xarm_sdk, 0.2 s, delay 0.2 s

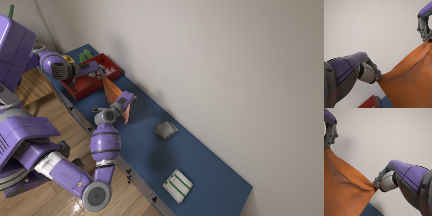R 512 -231 267, 54 12 -83, 81 19 55, 0, tips 16 48 122, 24 51 126, 6 49 126, -13 47 121. L 511 -3 267, 54 -14 -83, -81 20 -55, 0, tips 12 -49 122, 21 -46 124, 3 -54 127, -12 -47 122. Base. Camera 180 -614 1000, 49 26 -83, 67 -73 16
right.set_servo_cartesian([511.9, -231.3, 266.8, 146.5, 0.3, 103.1])
right.set_gripper_position(0)
right.move_thumb(15.7, 48.0, 122.5)
right.move_index(23.6, 51.1, 126.0)
right.move_middle(5.8, 49.5, 125.8)
right.move_ring(-12.8, 47.4, 121.4)
left.set_servo_cartesian([510.8, -3.1, 267.1, -146.3, -0.1, -104.3])
left.set_gripper_position(0)
left.move_thumb(12.3, -48.8, 122.3)
left.move_index(21.4, -45.9, 124.1)
left.move_middle(2.7, -53.6, 126.7)
left.move_ring(-12.4, -47.3, 121.8)
base.move(0.0, 0.0, 0.0)

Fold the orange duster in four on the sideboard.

right.set_servo_cartesian([519.3, -232.1, 243.3, 148.4, 0.2, 102.1])
right.move_thumb(19.2, 76.4, 106.2)
right.move_index(18.0, 27.7, 114.5)
right.move_middle(4.9, 37.6, 119.1)
right.move_ring(-12.8, 48.2, 121.9)
left.set_servo_cartesian([518.4, -2.0, 243.8, -148.2, 0.1, -102.6])
left.move_thumb(19.3, -77.2, 106.3)
left.move_index(18.0, -27.6, 115.0)
left.move_middle(4.7, -39.6, 119.6)
left.move_ring(-12.4, -48.0, 121.8)
